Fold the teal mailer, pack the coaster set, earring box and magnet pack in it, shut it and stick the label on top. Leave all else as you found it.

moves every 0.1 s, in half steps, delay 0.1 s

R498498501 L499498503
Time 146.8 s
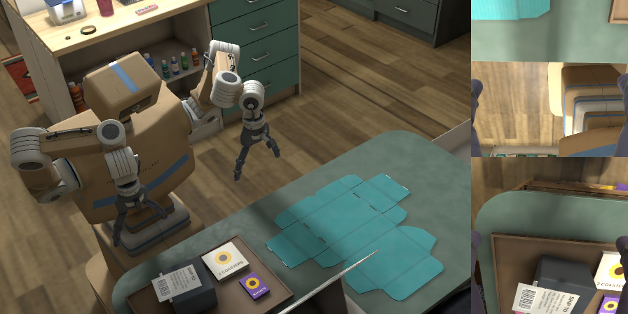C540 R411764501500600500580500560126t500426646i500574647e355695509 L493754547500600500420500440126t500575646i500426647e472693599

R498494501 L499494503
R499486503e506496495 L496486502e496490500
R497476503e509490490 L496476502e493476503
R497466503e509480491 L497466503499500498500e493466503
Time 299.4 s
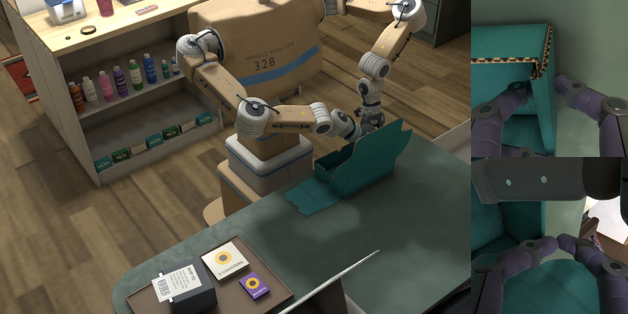C540 R597782586576564515557425533000t500500639i500514647e491724564 L590794599507596474586507550006t500511645i500489646e618693644

Rt500460512 Lt500495498i500510496
Rt500457511 Lt500493497i500512494
Rt500455510 Lt500492496i500514493
Rt500453510 Lt500490496i500515493
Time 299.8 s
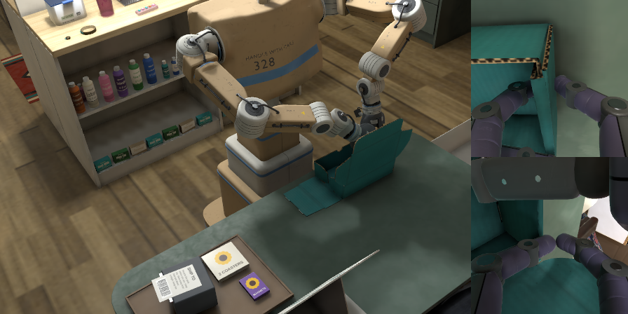C540 R597781587576563515556424533001t500497641i500514647e491723563 L590794599507596474586507550005t500511645i500490646e618693644

Rt500452509 Lt500489495i500517491
R490530498t500452509 Lt500490496i500516492
R487536495 Lt500491496i500514493
R484542494 L498498501501500497500t500492497i500513494
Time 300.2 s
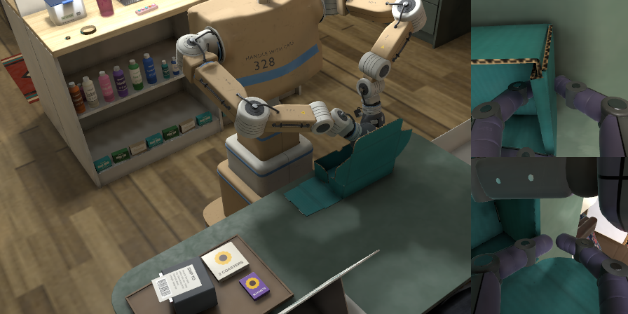C540 R597781587576563516556424533002t500495641i500514647e491723563 L590794599507596474586507550005t500511645i500490646e618694644

L496498500506500489500t500493497
L493498499513500479500i500512494
L492500497515500476500
L492502497515500476500t500493497i500511495
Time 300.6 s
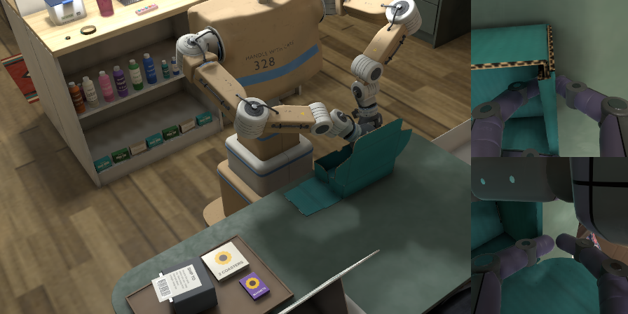C540 R597781587576563516556424533001t500496641i500514647e491724563 L590794598519596481586493550005t500512645i500491645e609693636

L493504499513500475500i500510496
L495504498512500477500i500509496
hold
L496502500
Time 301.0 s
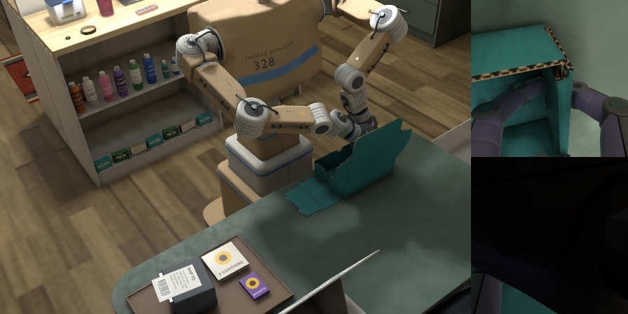C540 R597781587577562516555423533001t500496641i500514647e490724563 L589795598532594489585477548005t500512645i500491644e600694630

L496502502500500496500i500508497
hold
hold
L498498501500500500500
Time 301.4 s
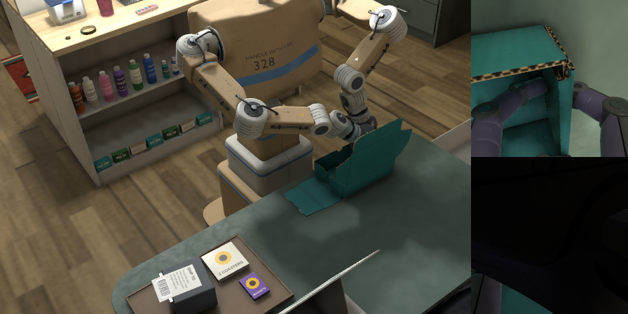C540 R597781587577562517555423533001t500496641i500514647e490724563 L589795598532594489584477549005t500512645i500491644e599694630

hold
hold
hold
L498498501500500500500
Li500507498
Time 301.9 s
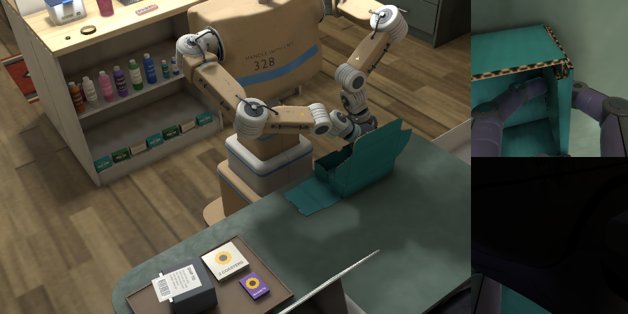C540 R597781587577562516555423533001t500496641i500514647e490724563 L589795598531595489585478548005t500512645i500491644e600694630

hold
hold
R485512496 Lt500493497i500507498
R482488493 Lt500497499i500503499
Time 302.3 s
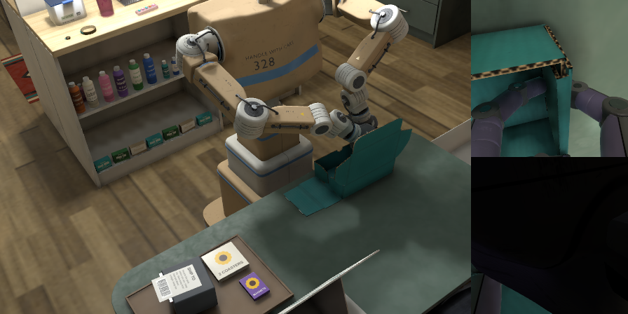C540 R597781587576563516556424533002t500495641i500514647e490723563 L589795598530595489585479548005t500512645i500491645e600694630

R473468494501498506500 Lt500501500i500499500
R464446492503494503500t500517499 Lt500503500i500497500
R434454484507490506500t500530498 Lt500505500i500495500
R409462473510486509500t500529497e432466451 L501494502498500501500t500501500i500498500
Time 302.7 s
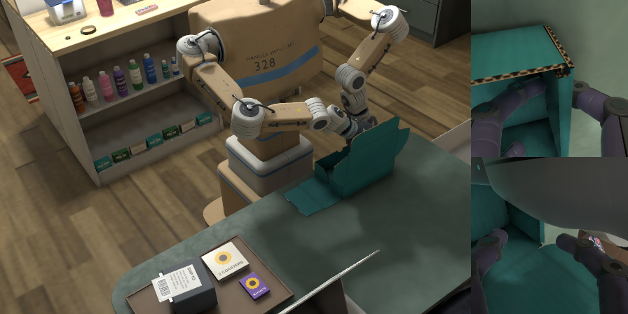C540 R590775584573566518558426534035t500462651i500514647e483719556 L589795598530595489585478548010t500515646i500488645e600694630

R393470467511484510500t500516496 L502474504489500516500t500505500i500494500
R387478463511484510500 L503450507480500533500t500505500i500493501
R388488460511486510500 L505428506478500534500t500505500i500493501
R388496456508488508500 L503418501483506525500t500503500i500495501
